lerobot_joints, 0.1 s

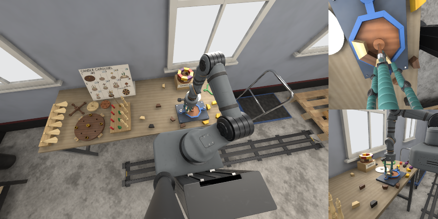R joints 73 -80 65 114 7 2 58, 415 -113 64, -1 0 -100, -86 -51 0, 48. Torso joints 904. Base. Camera 3 159 938, 46 -7 -89, -16 -99 0
{"j1.pos": 73.2, "j2.pos": -79.9, "j3.pos": 64.7, "j4.pos": 114.2, "j5.pos": 7.3, "j6.pos": 1.7, "j7.pos": 57.8, "grip.pos": 37, "t1.pos": 903.7, "forward.pos": 0.0, "left.pos": 0.0, "turn_left.pos": 0.0}

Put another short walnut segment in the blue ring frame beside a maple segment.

{"j1.pos": 73.2, "j2.pos": -79.8, "j3.pos": 64.3, "j4.pos": 114.5, "j5.pos": 7.2, "j6.pos": 1.9, "j7.pos": 57.8, "grip.pos": 41, "t1.pos": 903.8, "forward.pos": 0.0, "left.pos": -0.1, "turn_left.pos": 0.0}
